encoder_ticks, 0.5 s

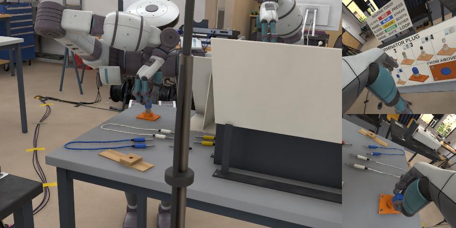R joints 161 22 -95 127 -85 110 -35, 566 10 73, 1 0 -100, 70 -71 0, 17, tips 20 38 153, 35 73 154, 9 77 154. L joints 146 85 -48 120 98 -108 36, 500 448 287, 1 0 -100, -100 0 -1, 119, tips 22 14 152, 30 -130 154, 6 -130 154. Torso joints 192. Base. Camera 2045 73 515, -95 2 -32, 1 100 3
3874,2299,970,3490,1083,3301,1648,17,20,38,153,35,73,154,9,77,154,3708,3013,1502,3413,3168,819,2455,119,22,14,152,30,-130,154,6,-130,154,192,0,0,2048

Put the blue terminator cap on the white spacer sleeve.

3871,2303,971,3491,1084,3298,1643,25,21,33,153,34,80,155,9,84,154,3708,3012,1502,3413,3168,819,2456,119,22,14,152,30,-130,154,6,-130,154,192,0,0,2048
